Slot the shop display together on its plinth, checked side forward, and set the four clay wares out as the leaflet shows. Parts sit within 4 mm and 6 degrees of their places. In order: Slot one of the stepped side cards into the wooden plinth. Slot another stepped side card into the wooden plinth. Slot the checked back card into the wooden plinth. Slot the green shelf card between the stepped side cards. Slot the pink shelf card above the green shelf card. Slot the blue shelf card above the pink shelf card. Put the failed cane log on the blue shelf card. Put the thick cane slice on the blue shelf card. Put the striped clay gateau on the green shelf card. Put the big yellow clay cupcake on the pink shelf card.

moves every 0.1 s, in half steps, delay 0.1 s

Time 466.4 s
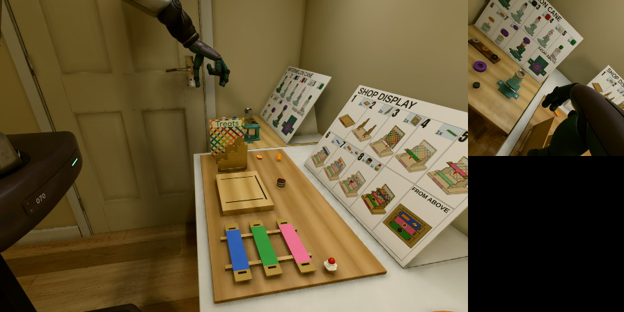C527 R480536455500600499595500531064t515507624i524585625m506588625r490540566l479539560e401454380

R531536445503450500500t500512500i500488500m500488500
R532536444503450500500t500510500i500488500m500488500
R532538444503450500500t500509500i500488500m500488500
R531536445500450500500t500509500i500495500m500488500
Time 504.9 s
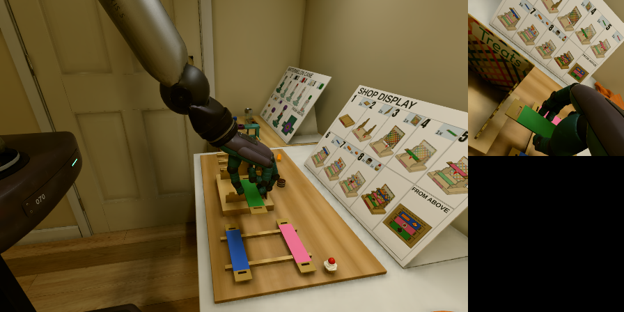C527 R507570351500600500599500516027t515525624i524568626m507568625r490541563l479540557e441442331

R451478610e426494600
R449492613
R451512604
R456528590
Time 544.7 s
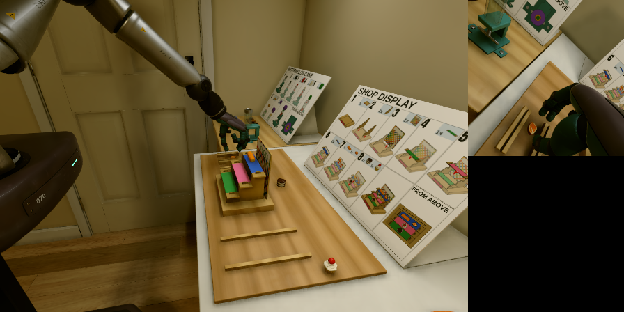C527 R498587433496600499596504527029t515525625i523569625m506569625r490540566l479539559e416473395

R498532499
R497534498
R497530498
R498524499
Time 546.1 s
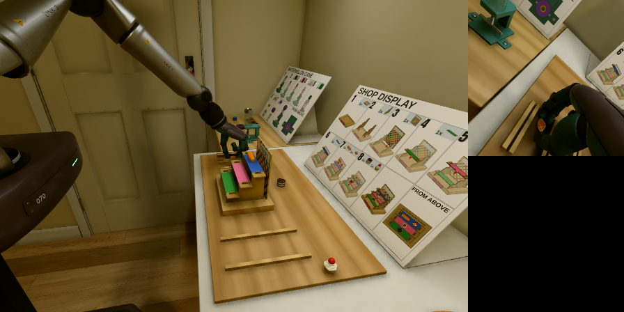C527 R498594433496600499596504527019t515530625i524565626m506564625r490540566l479539559e418478397

Rt500500499i500498499m500495500
Rm500495500
Rt500504499i500496499m500500499r500500499
Rl500500499
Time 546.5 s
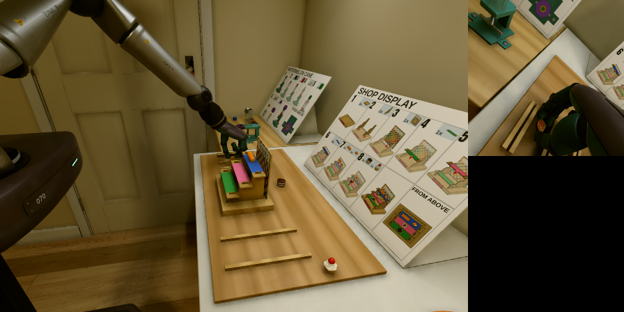C527 R498594433496600499596504527015t515530624i524563625m506558626r490540566l479539559e418478397

hold
Rr500500499
hold
hold
R508496499
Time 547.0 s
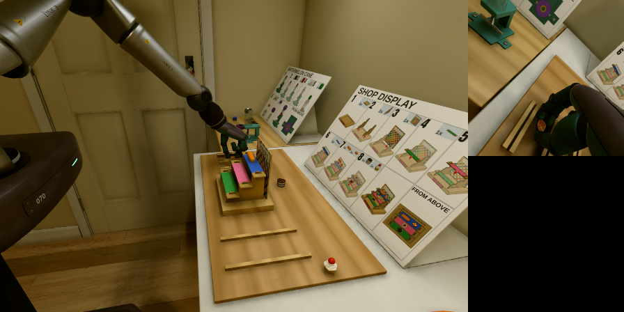C527 R498594433496600499596504527014t515531625i524562626m506560625r490540565l479539559e418478397

R520492503
R538492504
R549492506500498500500m500499500
R549496506500490500500
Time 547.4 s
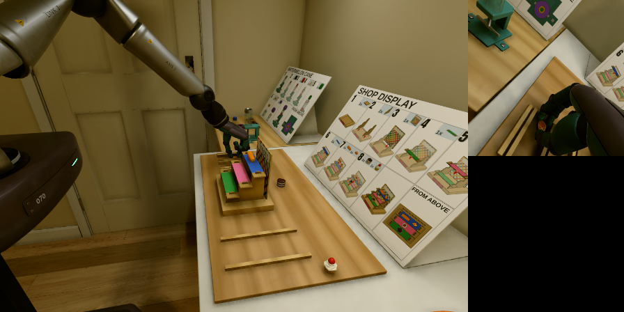C527 R501594434496600499596504527011t515533624i524560625m506560625r490540565l479539559e420479397

R542496505500484500500
R534498502500478500500
R528498500501476498500
R527498498501474498500
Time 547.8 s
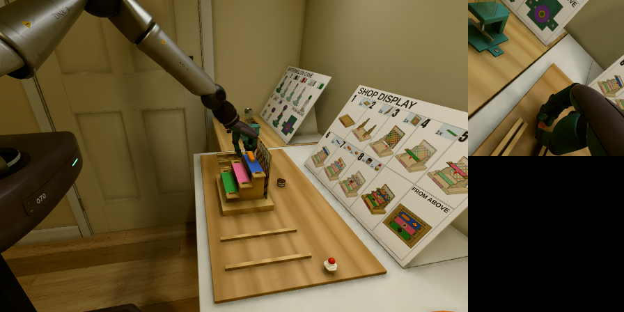C527 R508593435496600498594504534009t515535624i524559625m506559625r490540565l479539559e429478394

R526498500501474498500
R523498500500476500500
R520498501500480500500
R513502500
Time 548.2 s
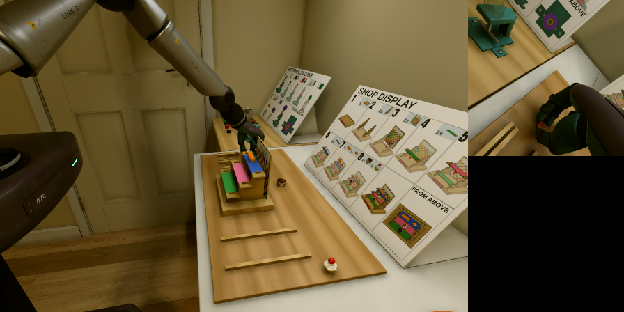C527 R513594435497600498588504547009t515535624i524559625m506559625r490540565l479539559e440476388

R507504498
hold
R500504497500498500500
hold
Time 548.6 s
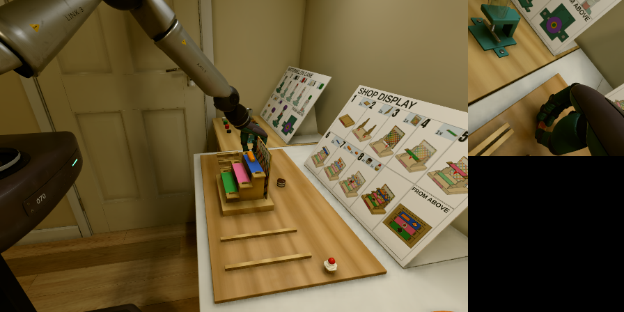C527 R515594435497600498585504552009t515535624i524559625m506559625r490540565l479539559e444476385

hold
hold
Rt500501500
Rt499500500
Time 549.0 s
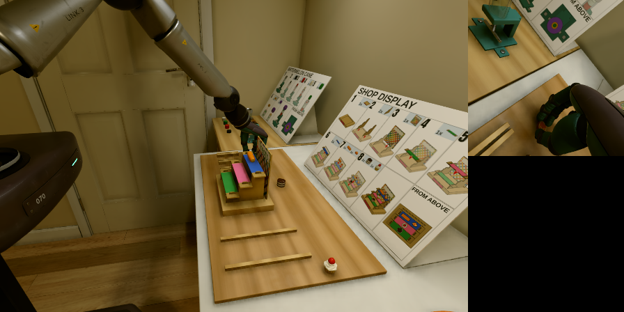C527 R515594435497600498585504553010t515534624i524559625m506559625r490540565l479539559e444476385

Rt500498500i500502500m500502500
Rt500495500i500505500m500505500
Rt500493500i500507500m500507500
Rt500494500m500506500r500500501l500500501
Rt500497500i500506501
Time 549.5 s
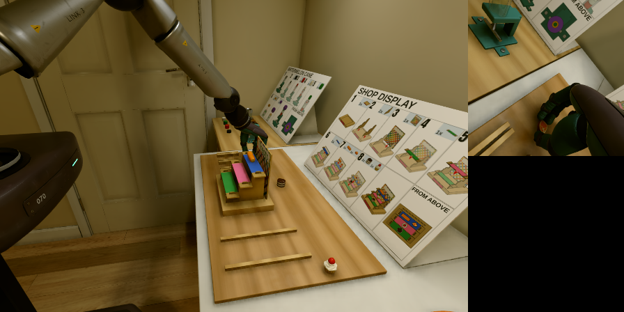C527 R515595435497600497585504553018t515530624i524562625m506564625r490540565l479539559e445477385

Ri500505501
hold
Ri500504501
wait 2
R500488497i500504500
R500478497
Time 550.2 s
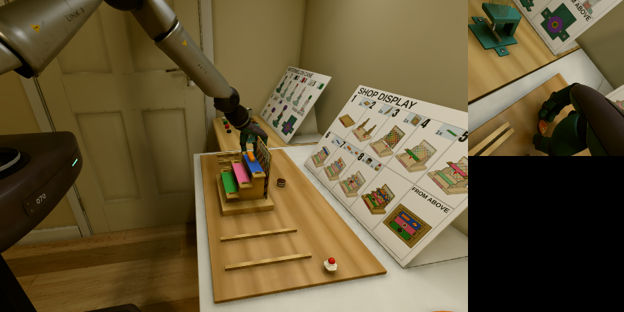C527 R515594435497600498585504553025t515526624i523566625m506567625r490540566l479539559e445477385

R500468497500492500500i500501500
R498466499500484500500i500498500
R500472497502470501500i500497500
R498482499502460501500
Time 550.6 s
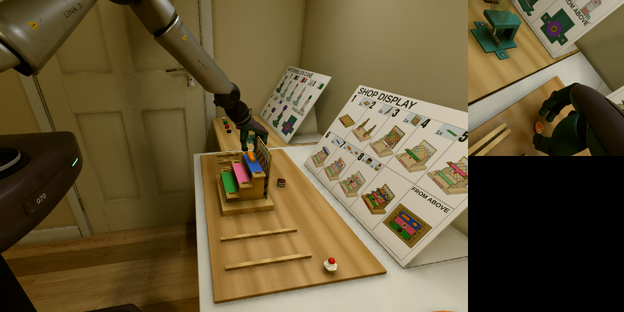C527 R515591435497600497583504556026t515526624i523569625m506567625r490540566l479539559e445474382

R500488497502454501500
R500490500501450498500
R500490500501450498500
R498492499503450500500
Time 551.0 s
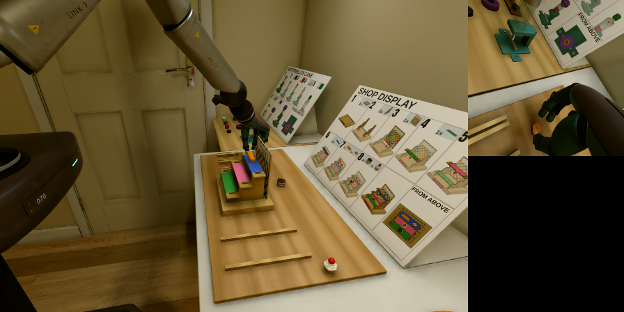C527 R515589435497600496567504574025t515526624i523567625m506567625r490540566l479539559e457472370

R501492498502450501500
R502492497502450501500
R502492497502450501500e559542432
R500492497502450501500
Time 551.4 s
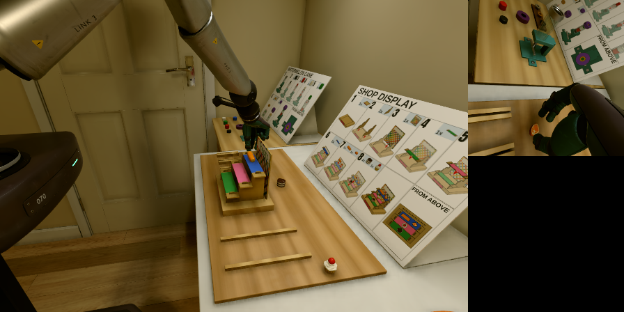C527 R515588435498600496544504590025t515526624i523567625m506567625r490540566l479539559e469476356

R500492497502450501500
R500494497502450501500
R500494497503450500500
R500494497502450501500
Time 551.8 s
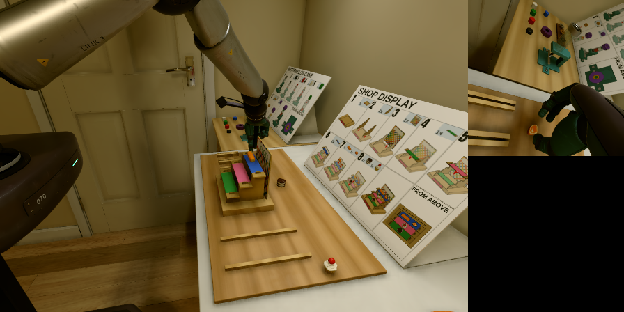C527 R515587435499600496516504599025t515526624i523567625m506567625r490540566l479539559e477483347

R500494497500450500500
R500494497500450500500
R500494497500450500500
R500494497502454501500
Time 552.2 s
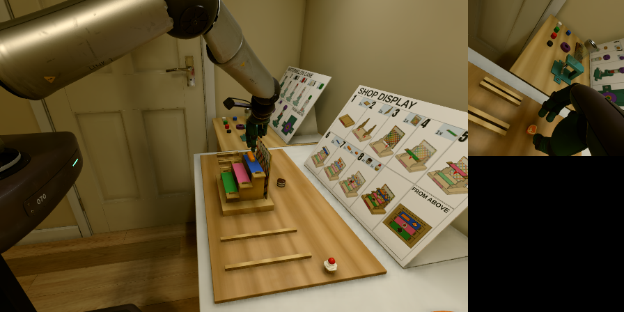C527 R515586435501600496488504599025t515526624i523567625m506567625r490540566l479539559e481491344

R500494497502462501500
R497496498500472500500
R498496499500484500500
R497498498500492500500
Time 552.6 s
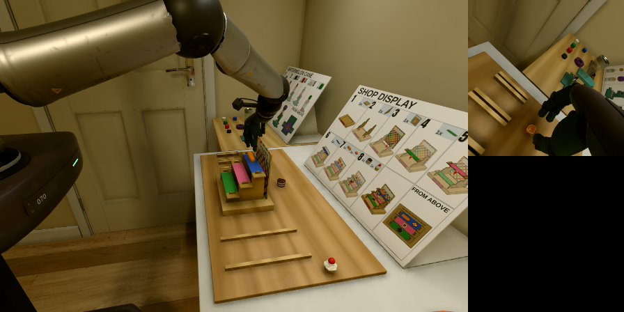C527 R516586435501600497465504594025t515526624i523567625m506567625r490540566l479539559e483497345

hold
hold
hold
R500510497
R500522497
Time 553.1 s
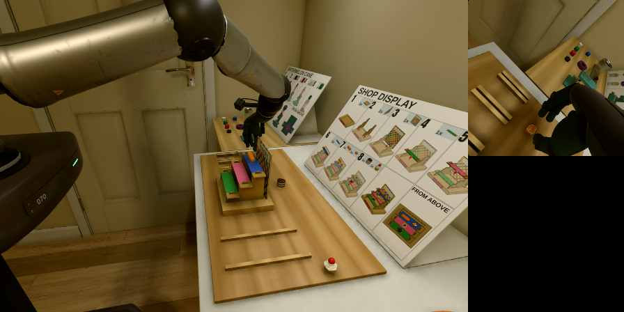C527 R516586435501600497462504592025t515526624i523567625m506567625r490540566l479539559e483497345

R500534497
R498540499
R498536499
R498528499
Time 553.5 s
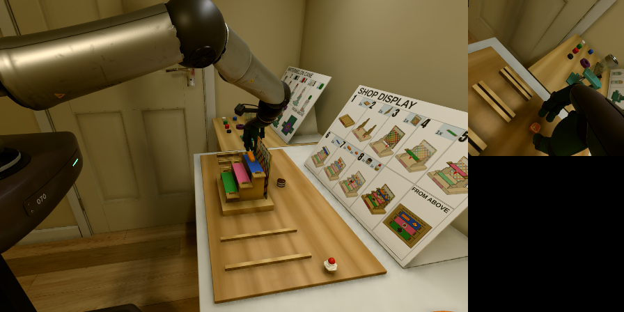C527 R516590434501600496462504592025t515526624i523567625m506567625r490540566l479539559e484501346

hold
hold
hold
hold
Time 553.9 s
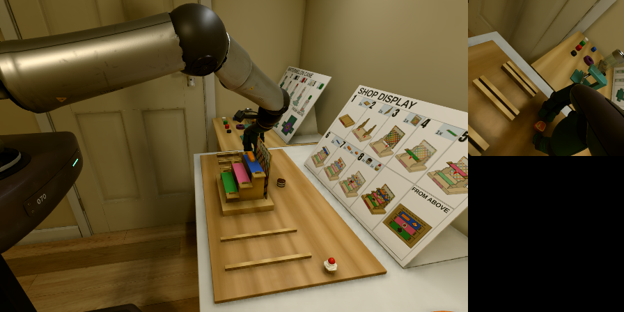C527 R516594435501600497462504592025t515526624i523567625m506567625r490540566l479539559e484503346

Rt500505500i500495500m500496501
hold
Rt500505500i500495500m500495500
Rt500504500i500495500m500494500
Rt500504500i500495500m500494500
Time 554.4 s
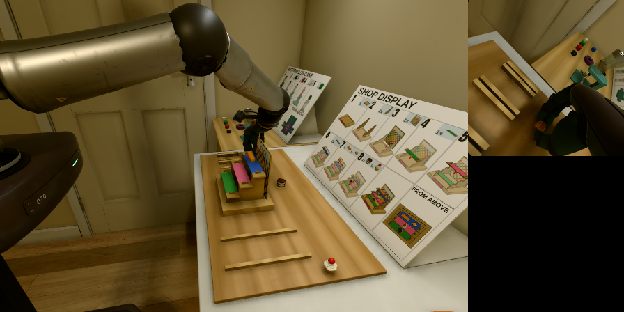C527 R516594435501600497462504592015t515532624i523562626m506562625r490540566l479539559e484503346

Rt500504500i500494500m500495500
Rt499504500i500494500m500494500
Rt500501499i500499499m500499499
Rr500500499l500500499
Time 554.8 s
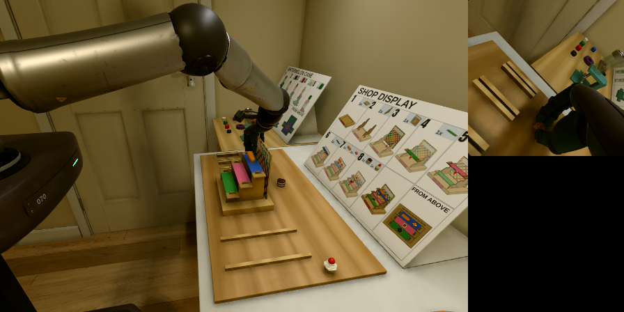C527 R516594435501600497462504592008t515534625i524556626m506557626r490540566l479539559e484503346

R500500497
hold
Rt500502500
hold
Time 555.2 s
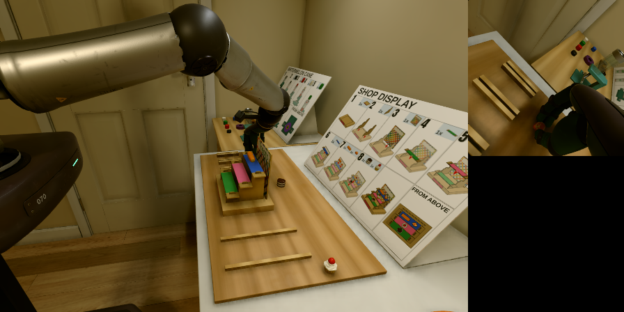C527 R516594435501600497462504592009t515533624i524558625m506558625r490540565l478539559e484503346

hold
R497484495r500501499
R495470491500496500500
R486452473500488497500
